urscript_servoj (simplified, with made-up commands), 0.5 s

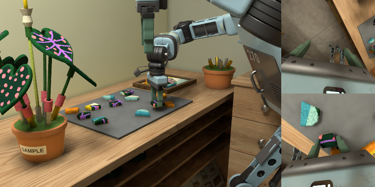R joints 99 52 -92 114 -106 80 45, 442 -238 47, 0 0 -100, 32 -95 0, 53. L joints 129 48 -74 90 100 -115 45, 512 305 373, -1 -1 -100, 0 -100 1, 110. Torso joints 411. Base. Camera 553 1019 470, -3 -96 -29, -100 4 -2
right: servoj([1.7324, 0.9046, -1.6087, 1.9874, -1.8540, 1.3984, 0.7814])
right: rq_move(133)
left: servoj([2.2458, 0.8388, -1.2850, 1.5704, 1.7400, -2.0150, 0.7928])
left: rq_move(0)
set_torso([0.411])
set_base([0.000, 0.000, 0.0000])

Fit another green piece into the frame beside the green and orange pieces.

right: servoj([1.7595, 0.9109, -1.6060, 2.0019, -1.8288, 1.4151, 0.7839])
right: rq_move(140)
